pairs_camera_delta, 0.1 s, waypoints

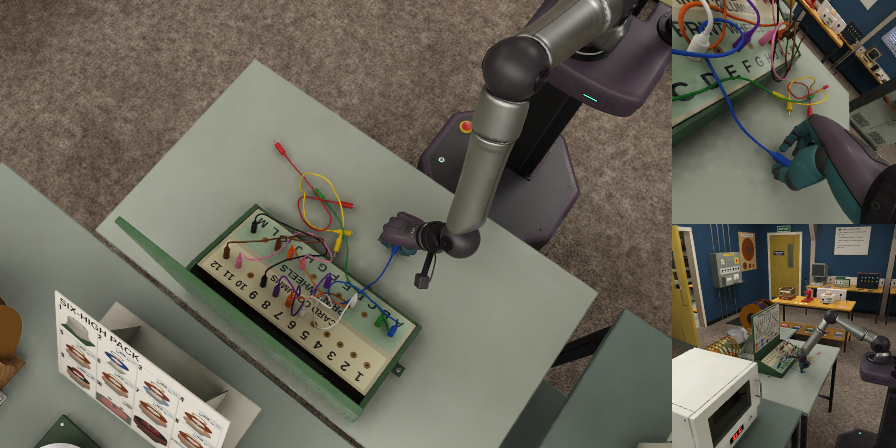R 135 54 1414, 1 31 95, -88 -45 16, 10, tips 15 29 124, 15 65 125, 7 44 74, -10 40 66, -21 39 60. Base. Camera 2192, -1 -32 -95

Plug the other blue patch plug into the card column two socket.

position x=+0 y=+0 z=+1 grip=-6 thumb thumb_x=+0 thumb_y=+4 thumb_z=+0 index index_x=+0 index_y=-3 index_z=+0 middle middle_x=+0 middle_y=+0 middle_z=-1 ring ring_x=+0 ring_y=+0 ring_z=+0 little little_x=+0 little_y=+0 little_z=+0 | base forward=+0 left=+0 turn_left=+0.0
